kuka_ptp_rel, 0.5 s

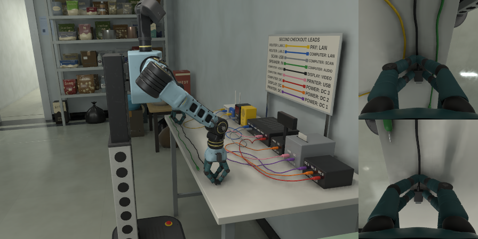R joints 62 102 -103 120 75 -52 20, 269 -435 15, 0 4 -100, 100 1 0, 0, tips 19 -3 131, 19 7 132, -19 15 130, -19 -15 130. L joints 48 95 -92 132 62 -54 45, 260 341 15, 0 -5 -100, -100 0 0, 0, tips 18 1 130, 19 -8 132, -19 -15 130, -19 16 130. Torso joints 770. Base. Camera -35 -1402 560, 16 94 -29, 98 -18 -3

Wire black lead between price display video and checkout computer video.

R: PTP_REL {A1 1.56, A2 0.96, A3 3.03, A4 1.41, A5 2.15, A6 -4.20, A7 -0.55}
R: SET_thumb({thumb_x 0.1, thumb_y -1.2, thumb_z 1.4})
R: SET_index({index_x 0.0, index_y 1.0, index_z 1.1})
L: PTP_REL {A1 1.86, A2 1.13, A3 2.52, A4 1.21, A5 3.78, A6 -3.00, A7 -1.70}
L: SET_ring({ring_x 0.0, ring_y -0.3, ring_z 1.3})
